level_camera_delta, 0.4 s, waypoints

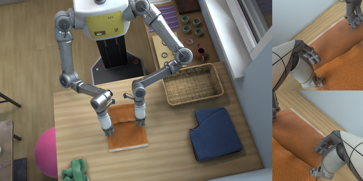R -221 1507 363, 2 100 -1, 27 -2 -96, 47, tips 13 19 134, 25 82 135, 6 82 135, -12 84 131. L -42 1507 418, -2 100 -3, -11 3 99, 47, tips 13 -19 134, 25 -82 135, 6 -82 135, -11 -83 131. Base. Camera 1534, -3 92 38, 100 4 0

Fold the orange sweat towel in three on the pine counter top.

R504479481500501499501t500500500i500500500m500501500r500500500 L504479478500500500501t499500500i500499500m500500500r500500500 B500500500
